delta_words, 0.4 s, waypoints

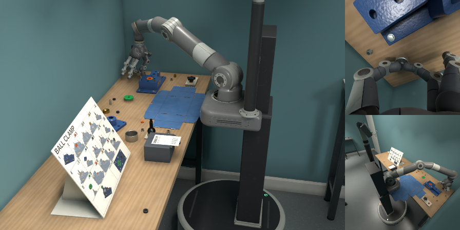R -217 913 2398, -5 100 5, -70 0 -72, 4, tips 0 -16 159, 30 107 170, 0 11 161, -30 107 170. Base. Camera 953, 0 45 89, 100 1 0

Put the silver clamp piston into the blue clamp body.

R right 10 up 70 near 30 cw 9 close 4t500510494i500493503m500484490r500494504 B500500500
